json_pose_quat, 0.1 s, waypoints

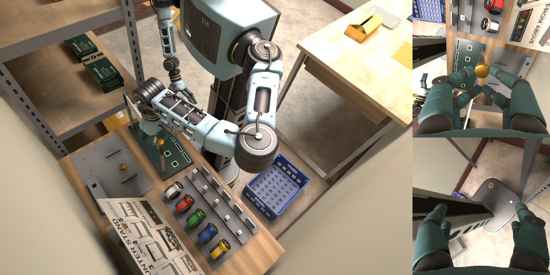R 63 -168 762, 6 61 -79, 63 -64 -45, 112, tips 19 -66 131, 19 66 131, -19 66 131, -19 -66 131. L 377 152 1129, -1 0 -100, 97 25 -1, 20, tips 19 18 131, 19 -18 131, -19 -6 127, -19 8 127. Base. Camera 555 580 1880, -36 -39 -85, -82 57 9
{"right": {"position": [0.063, -0.168, 0.762], "rotation": [0.296, -0.895, -0.306, -0.132], "gripper": 0.112, "thumb": [0.019, -0.066, 0.131], "index": [0.019, 0.066, 0.131], "middle": [-0.019, 0.066, 0.131], "ring": [-0.019, -0.066, 0.131]}, "left": {"position": [0.377, 0.152, 1.129], "rotation": [0.002, -0.614, -0.790, 0.003], "gripper": 0.020, "thumb": [0.019, 0.018, 0.131], "index": [0.019, -0.018, 0.131], "middle": [-0.019, -0.006, 0.127], "ring": [-0.019, 0.008, 0.127]}, "base": [0.000, 0.000, 0.000]}

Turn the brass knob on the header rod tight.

{"right": {"rotation": [0.295, -0.896, -0.306, -0.131]}, "left": {"rotation": [-0.001, -0.638, -0.770, 0.002], "gripper": 0.005, "thumb": [0.018, 0.000, 0.123], "index": [0.019, 0.010, 0.118], "middle": [-0.019, 0.008, 0.119], "ring": [-0.019, -0.007, 0.119]}}
